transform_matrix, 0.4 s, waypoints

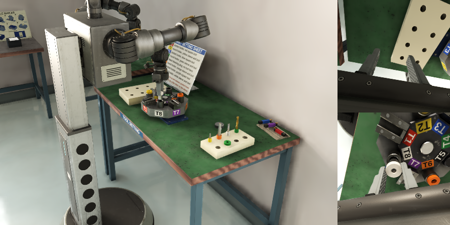R 360 -45 166, 0 0 -100, 79 62 0, 32. L 440 399 232, 0 0 -100, -3 -100 0, 58. Base. Camera -513 -1501 889, 48 75 -45, 84 -54 0
right matrix: -0.619 0.785 0.001 0.360 0.785 0.619 0.002 -0.045 0.001 0.002 -1.000 0.166; gripper: 0.032
left matrix: 1.000 -0.027 -0.001 0.440 -0.027 -1.000 -0.003 0.399 -0.001 0.003 -1.000 0.232; gripper: 0.058
base: 0.000 0.000 0.000

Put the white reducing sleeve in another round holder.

right matrix: -0.619 0.785 0.003 0.360 0.785 0.619 0.003 -0.044 0.000 0.004 -1.000 0.145; gripper: 0.000
left matrix: 1.000 -0.027 0.000 0.440 -0.027 -1.000 -0.003 0.399 0.000 0.003 -1.000 0.232
